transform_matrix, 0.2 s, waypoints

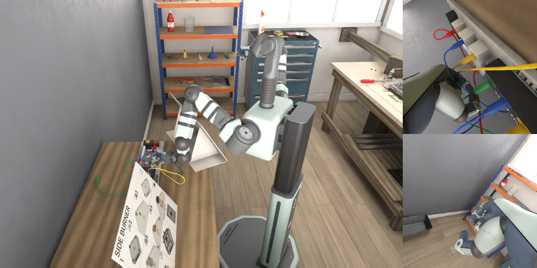R 491 -623 1181, 33 25 -91, 90 -37 22, 11, tips 15 23 91, 15 56 92, 5 37 62, -9 33 55. L 488 346 939, 59 71 -39, -78 63 -4, 0, tips 14 -31 90, 16 -45 91, 5 -38 53, -9 -37 47. Base. Camera -336 1129 1839, 46 -70 -55, -84 -54 -1
right matrix: 0.283 0.902 0.327 0.491 0.894 -0.371 0.250 -0.623 0.347 0.222 -0.911 1.181; gripper: 0.011; thumb: 0.015 0.023 0.091; index: 0.015 0.056 0.092; middle: 0.005 0.037 0.062; ring: -0.009 0.033 0.055
left matrix: -0.218 -0.779 0.588 0.488 -0.328 0.626 0.707 0.346 -0.919 -0.039 -0.392 0.939; gripper: 0.000; thumb: 0.014 -0.031 0.090; index: 0.016 -0.045 0.091; middle: 0.005 -0.038 0.053; ring: -0.009 -0.037 0.047
base: 0.000 0.000 0.000

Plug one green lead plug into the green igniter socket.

right matrix: 0.283 0.902 0.327 0.491 0.894 -0.371 0.250 -0.624 0.347 0.222 -0.911 1.180; thumb: 0.015 0.023 0.090
left matrix: -0.240 -0.780 0.578 0.488 -0.338 0.625 0.704 0.346 -0.910 -0.027 -0.414 0.923; thumb: 0.016 -0.040 0.085; index: 0.018 -0.036 0.086; ring: -0.009 -0.036 0.047
